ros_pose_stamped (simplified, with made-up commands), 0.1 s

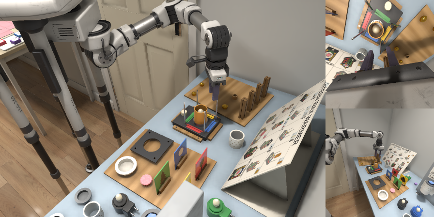R 692 -117 162, 0 0 -100, -23 97 0, 36. Base. Camera 647 -860 754, -15 73 -66, 99 13 -8
pose: {position: {x: 0.6920, y: -0.1174, z: 0.1619}, orientation: {x: 0.116, y: -0.993, z: 0.002, w: 0.001}}
gripper: {position: 0.0362}
base: {forward: 0.0000, left: 0.0000, turn_left: 0.000}

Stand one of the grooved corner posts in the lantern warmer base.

pose: {position: {x: 0.7218, y: -0.1092, z: 0.1683}, orientation: {x: 0.202, y: -0.979, z: 0.002, w: 0.001}}
base: {forward: 0.0000, left: 0.0001, turn_left: 0.000}
